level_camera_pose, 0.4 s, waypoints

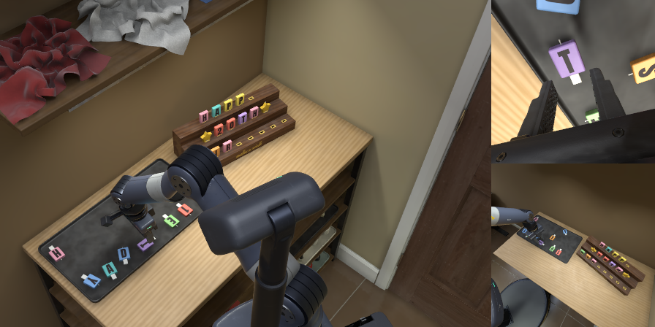R -242 1405 973, 11 99 9, -66 1 75, 37. Base. Camera 1461, 3 74 67, 100 -4 0
R439851493511599509434501575037 B500500500

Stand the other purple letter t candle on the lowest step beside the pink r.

R438854491517597518428500570037
